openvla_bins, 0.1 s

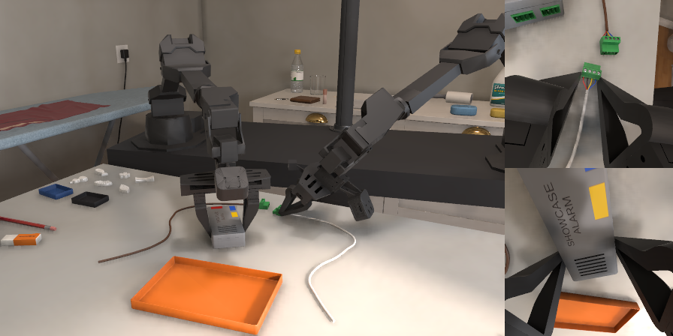R -45 109 792, 2 95 32, 98 -7 16, 56. L 69 83 888, -56 65 51, 45 -27 85, 22. Camera 1172, -1 -95 -32

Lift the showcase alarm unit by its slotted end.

128 128 128 128 128 128 198 127 127 130 128 128 128 61
